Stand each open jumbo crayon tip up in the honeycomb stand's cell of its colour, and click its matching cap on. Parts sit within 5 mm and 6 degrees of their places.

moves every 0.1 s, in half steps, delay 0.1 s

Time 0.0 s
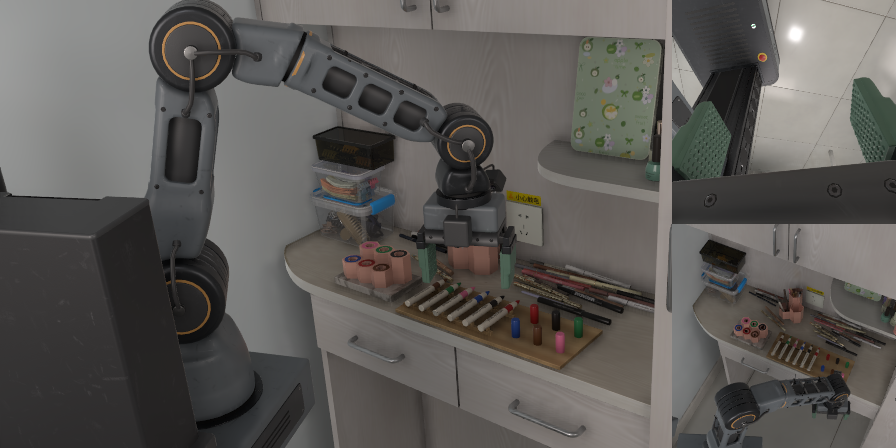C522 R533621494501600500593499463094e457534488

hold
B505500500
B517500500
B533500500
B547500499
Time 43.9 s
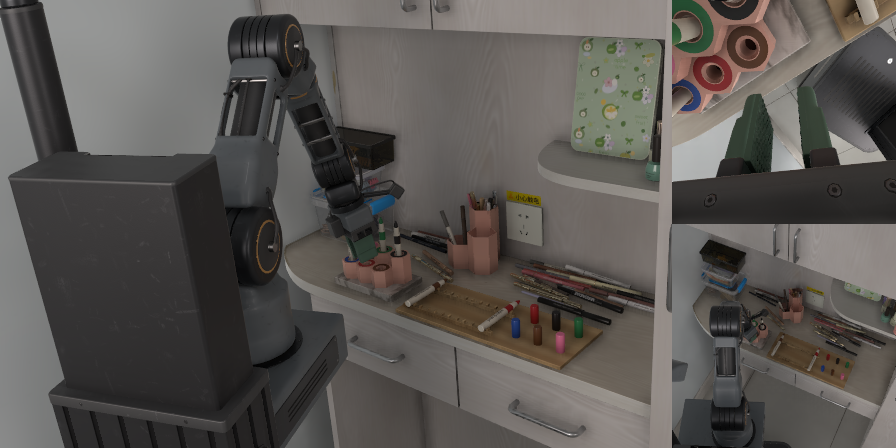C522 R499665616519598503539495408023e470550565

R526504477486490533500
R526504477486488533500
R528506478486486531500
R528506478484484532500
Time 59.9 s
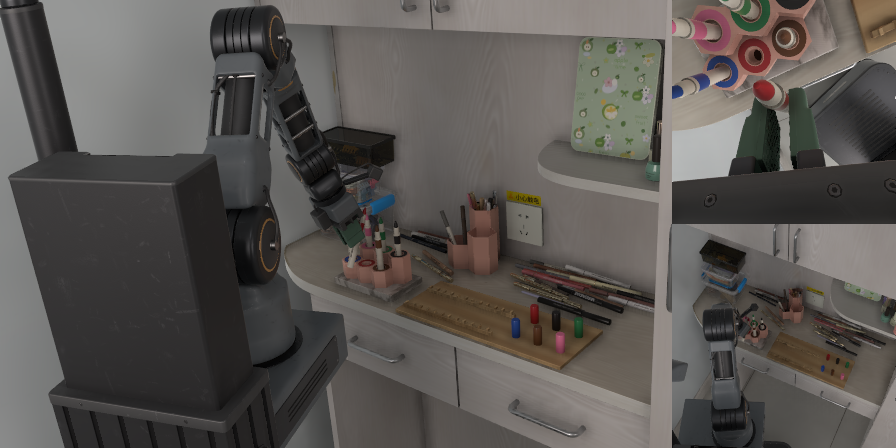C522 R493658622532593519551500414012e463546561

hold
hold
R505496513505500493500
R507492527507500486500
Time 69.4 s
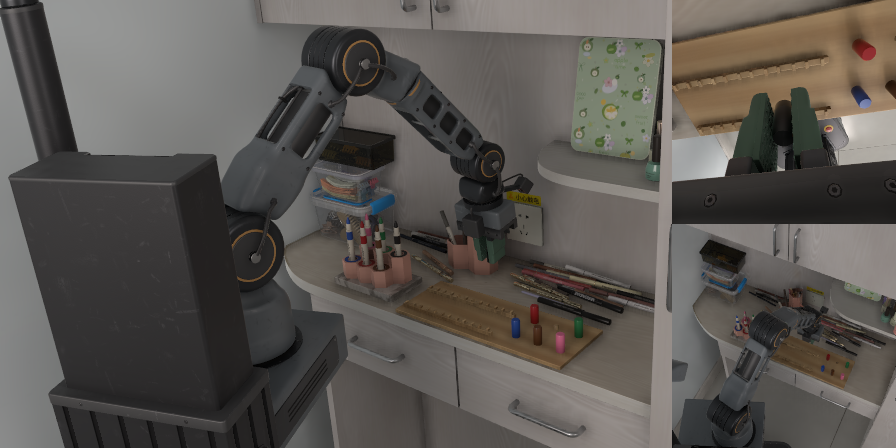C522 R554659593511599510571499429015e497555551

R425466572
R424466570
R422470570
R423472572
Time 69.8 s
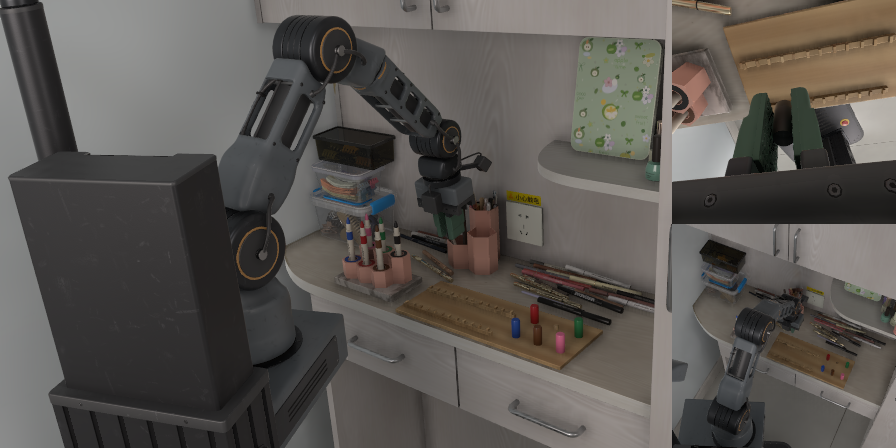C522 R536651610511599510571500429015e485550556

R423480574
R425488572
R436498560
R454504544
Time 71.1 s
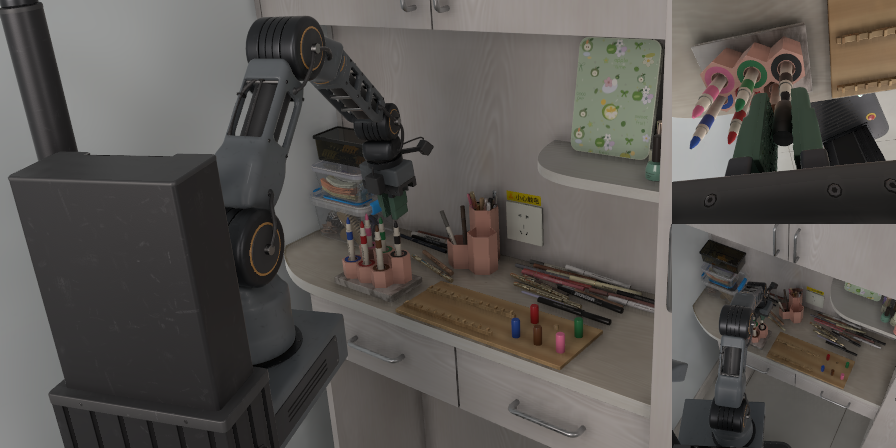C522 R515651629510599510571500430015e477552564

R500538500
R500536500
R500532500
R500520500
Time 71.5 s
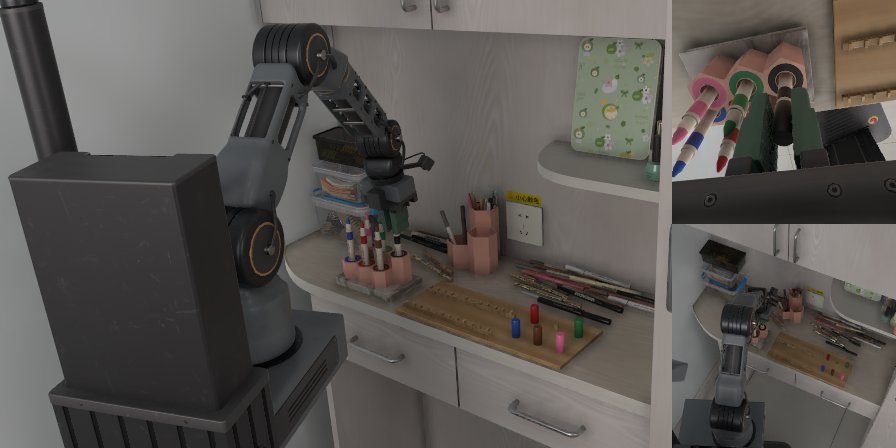C522 R515658629510599510571500430015e479554566

R500514498
R500504498
R500492498
R500490500
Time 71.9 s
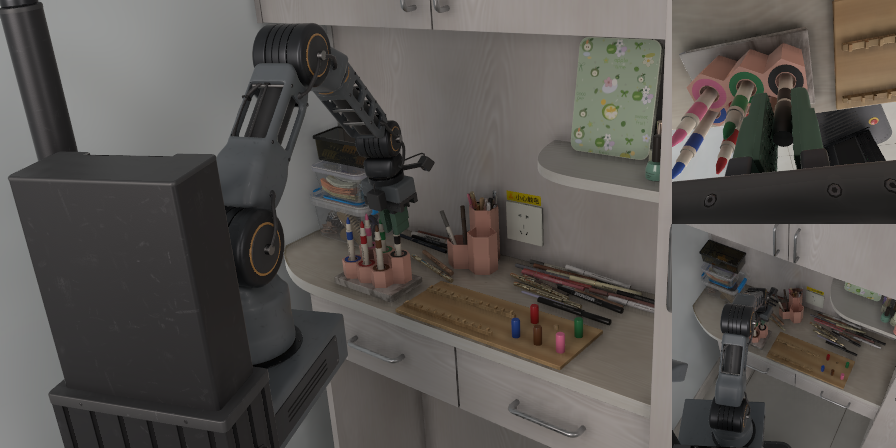C522 R515658629510599510571500430015e479555567

hold
hold
hold
R500504500
R500508500500500500510
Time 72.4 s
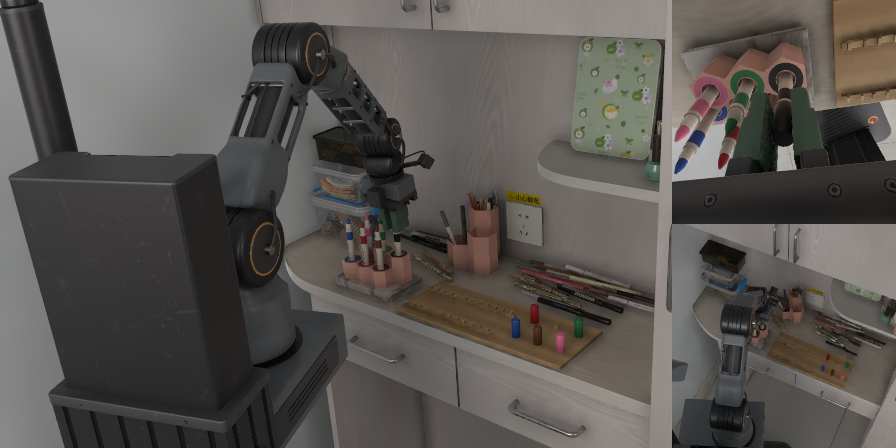C522 R515656629510599510571500430015e478554566

hold
hold
hold
hold
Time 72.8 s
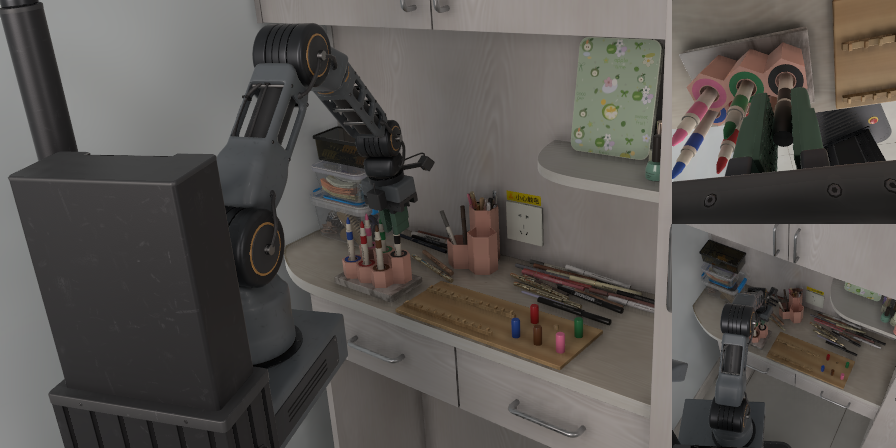C522 R515658629510599510571500430015e479555567

hold
hold
hold
hold
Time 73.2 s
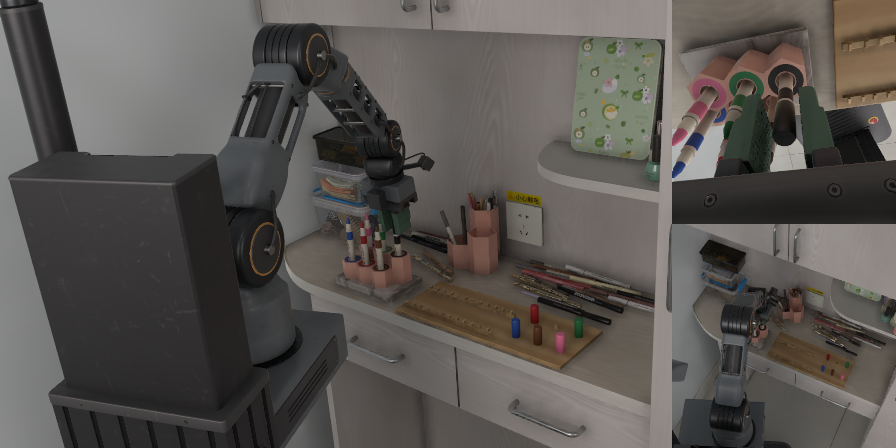C522 R515658629510599510571500430025e479555567

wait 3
R500498500
R500476500
R504454497
R515450483
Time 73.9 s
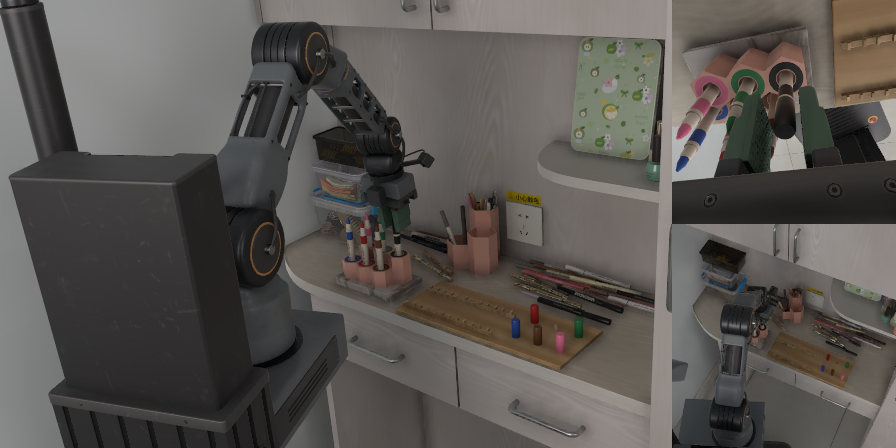C522 R515654629510599510571500430025e478554566

R532466467
R555490448
R573510435
R579524427
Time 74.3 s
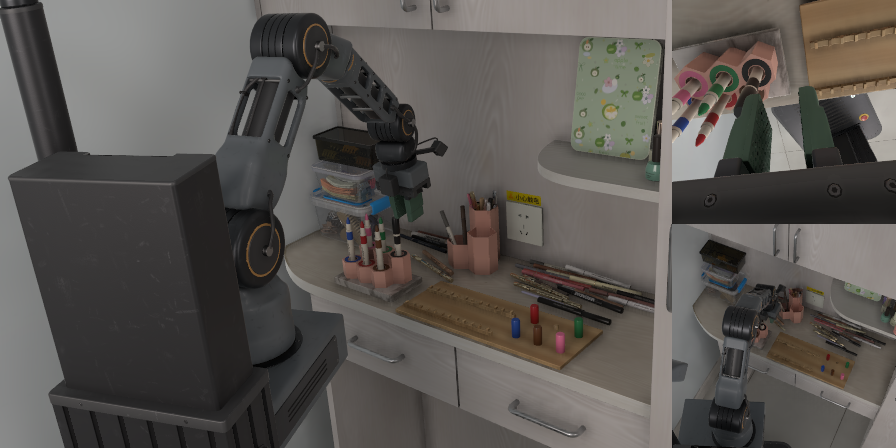C522 R523649621510599510571500430025e479550560

R579526427
R579526425
R579526425
R579526425
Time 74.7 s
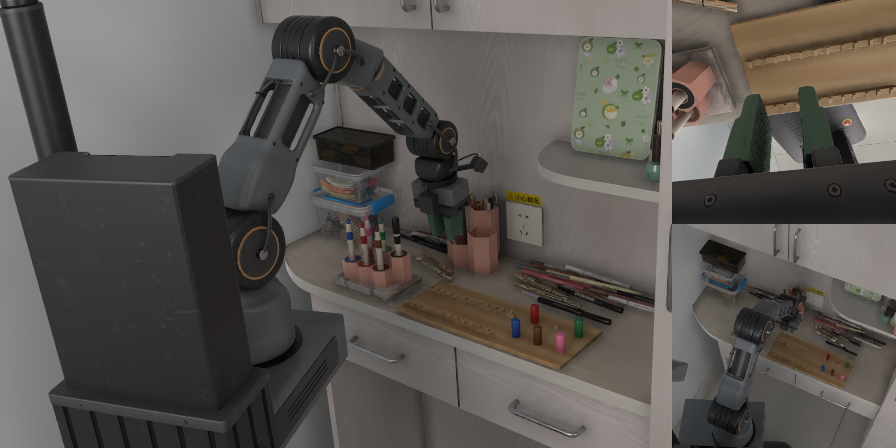C522 R540654606510599510571500430025e488551555

R579526427
R579528425
R579526427
R579526427
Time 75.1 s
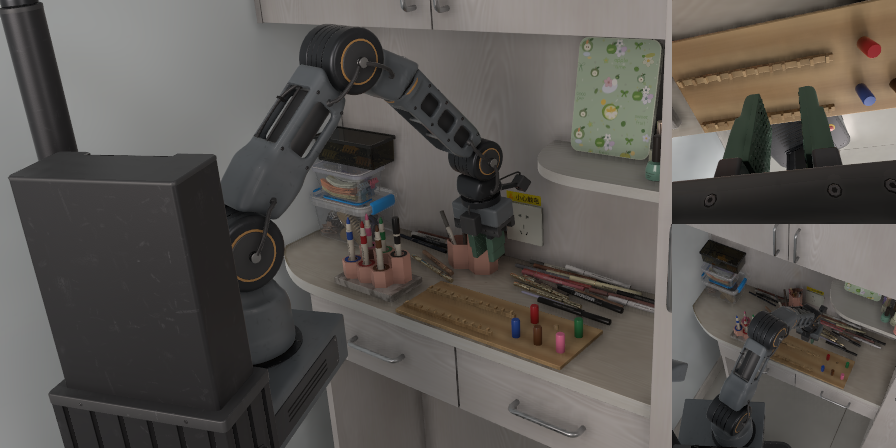C522 R557660590510599510571500430025e497555550

R579526427
R579528425
R577530426
R576536430
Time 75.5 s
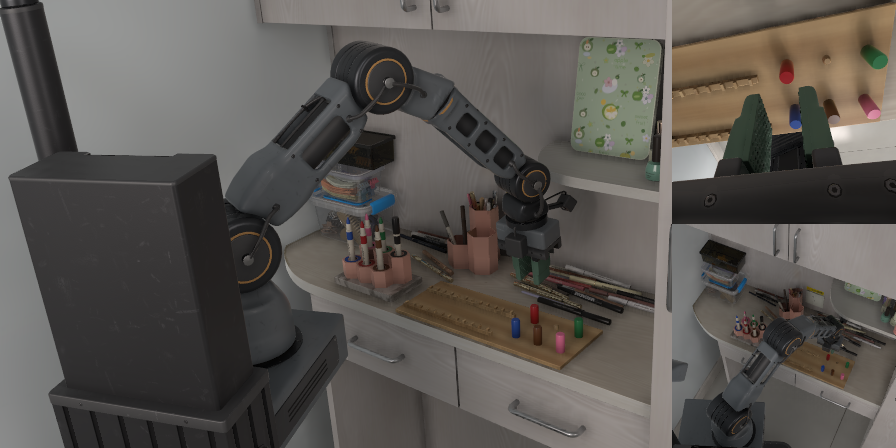C522 R574666575510599510571500430025e508561544

R571540435
R553542451
R535540469
R515526485
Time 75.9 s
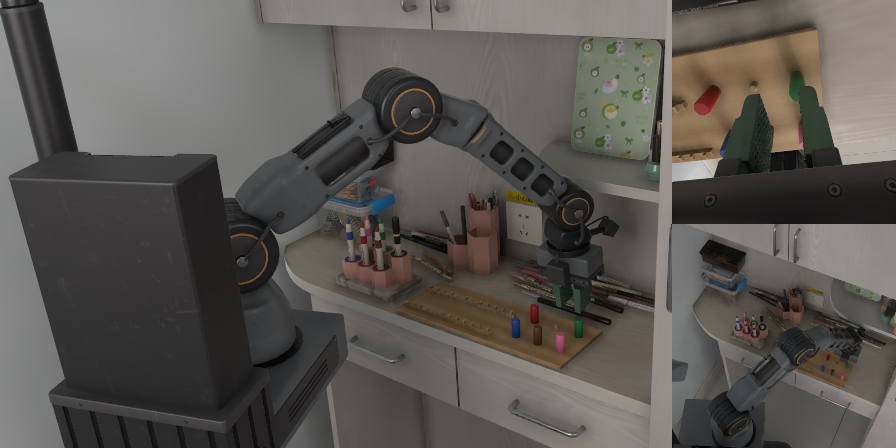C522 R587674563510599510571500430025e517571538

hold
hold
hold
R500522502
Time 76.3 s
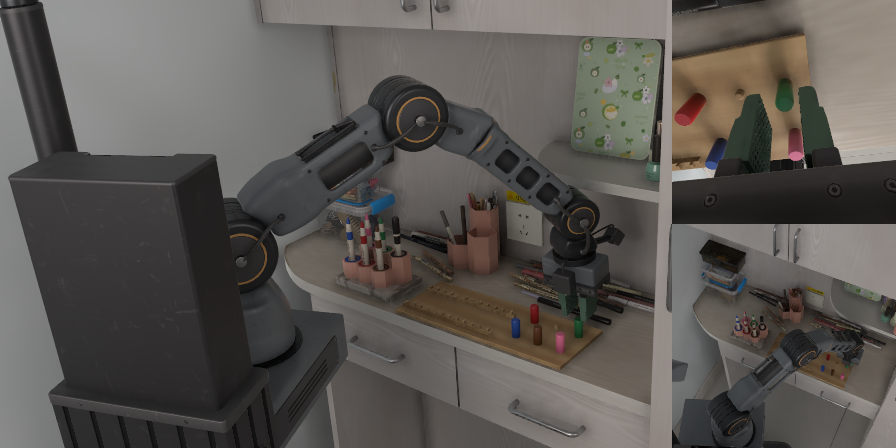C522 R588676561510599510571500430025e519574538

R500542502
R500548500
R500538500
R498524500
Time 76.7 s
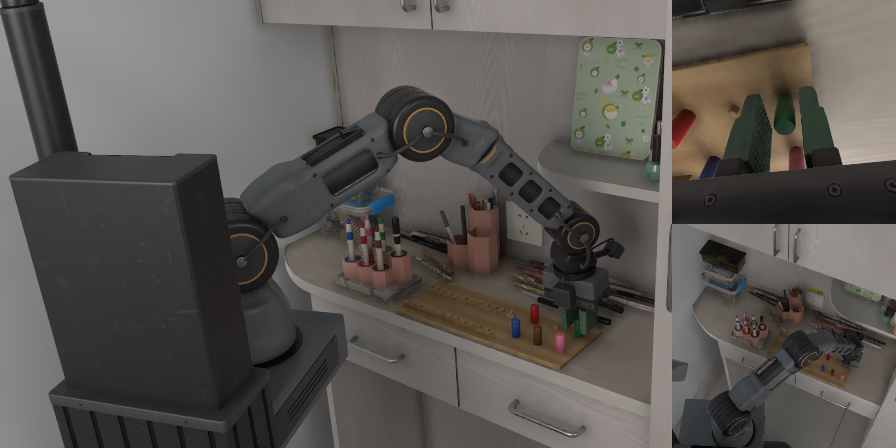C522 R588684561510599510571500430025e521579538

hold
hold
R500498500502498500475
hold
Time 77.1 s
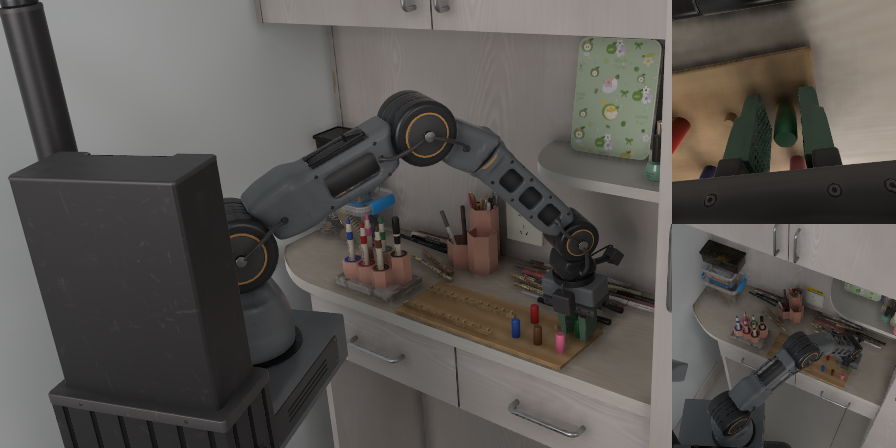C522 R588686562510599510571500430025e522580539

R500500498500500500500
hold
R500500500
hold
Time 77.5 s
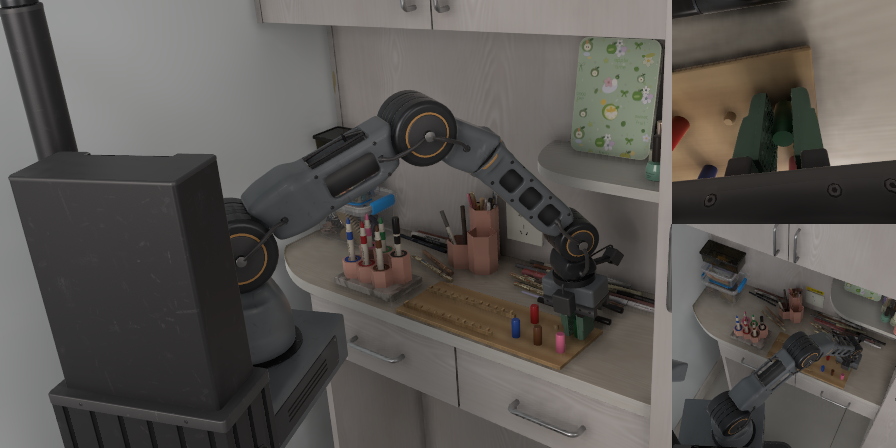C522 R588686561510599510571500430015e522580538

hold
hold
R500476498
R495450497
R478426494
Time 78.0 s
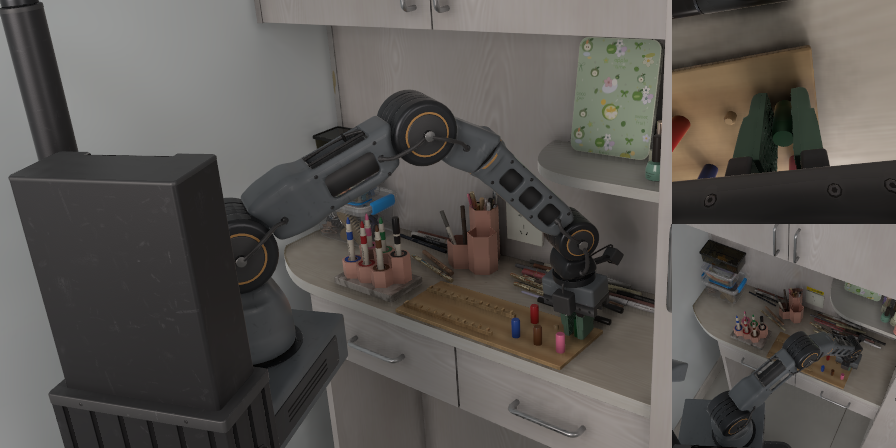C522 R588685561510599510571500430015e521579538

R460418496
R444420515
R432430538
R424446560
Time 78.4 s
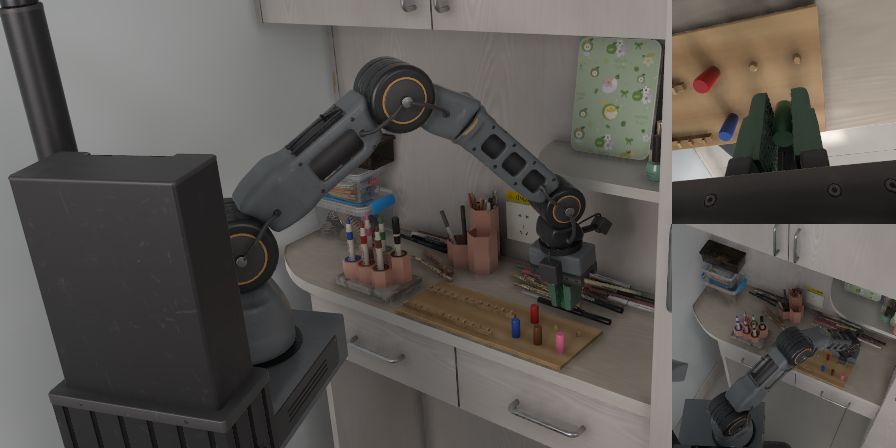C522 R581668562511599510571500430015e513565537

R425460572
R424470580
R427472582
R427472582
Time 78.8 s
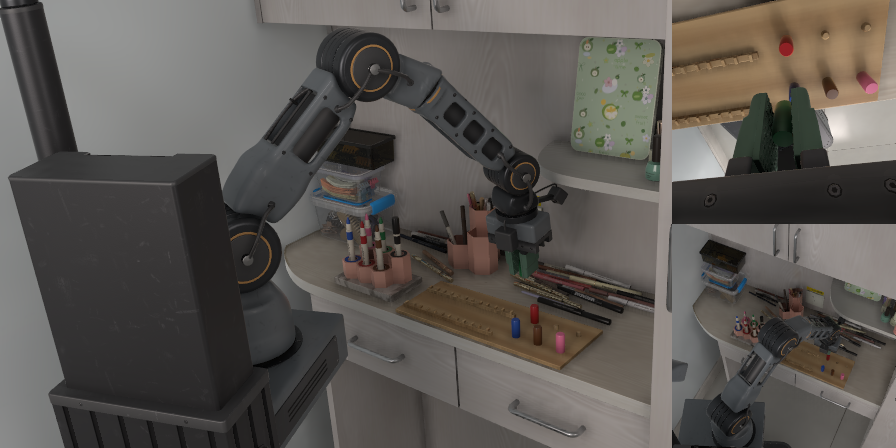C522 R565659576511599510571499430015e502555542

R427472582
R427472582
R427472582
R427472582
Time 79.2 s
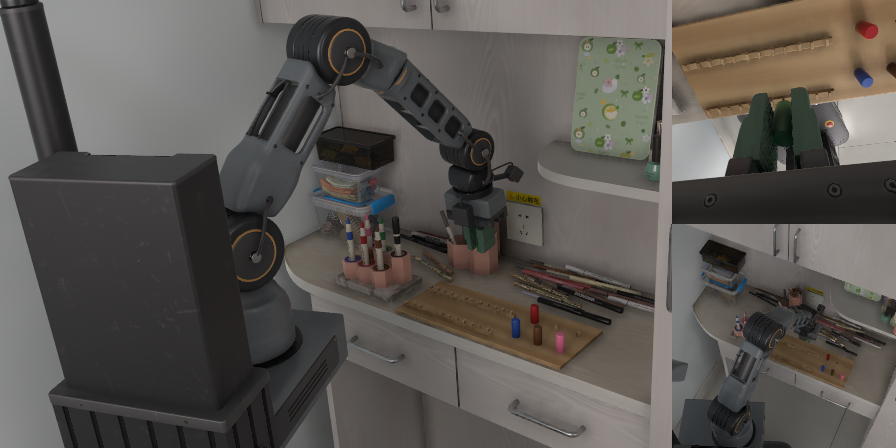C522 R549653593511599510571500430015e492550548

R428472581
R428474581
R427476582
R426482580
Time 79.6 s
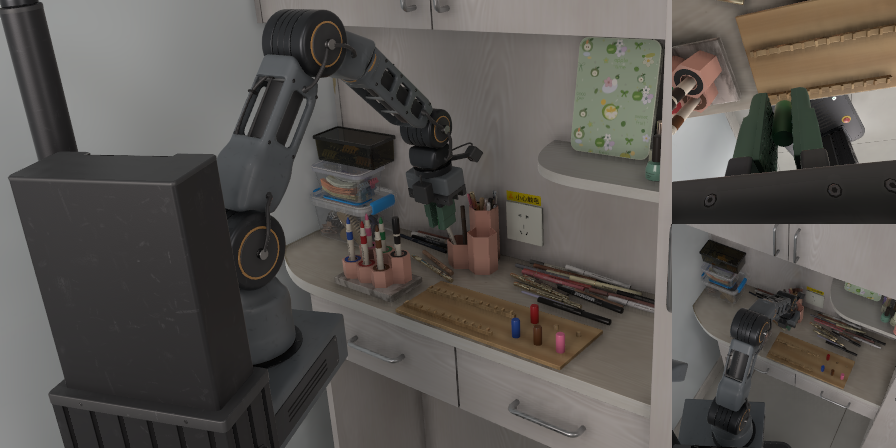C522 R534648610510599510571500430015e484548554

R424490580
R422504579
R425514576
R437518561
